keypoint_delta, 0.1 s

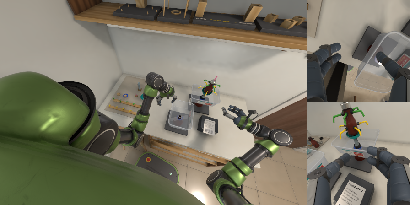R 466 564 323, -19 34 92, 98 12 16, 32, tips 0 -25 145, 12 24 147, -12 24 147. L 86 596 395, 5 100 2, 100 -6 8, 70, tips 0 44 145, 12 -43 147, -12 -43 147. Base. Camera 800, 0 83 55, 100 0 0

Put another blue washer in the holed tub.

R500500500496500499505500501t500500500i500500500m500500500 L440509535487502520503499484t500496500i500504500m500503500 B500500500
